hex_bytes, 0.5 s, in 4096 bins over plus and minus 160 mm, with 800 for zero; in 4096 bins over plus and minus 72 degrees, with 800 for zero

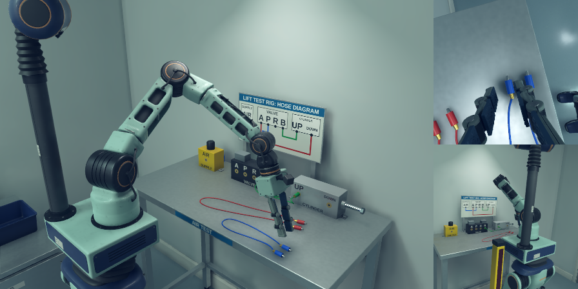R 206 660 1001, 25 94 -23, -68 0 -73, 30. Base. Camera 738, -1 35 94, 100 2 0

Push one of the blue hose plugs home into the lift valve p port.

80881881580480180AC90800800800
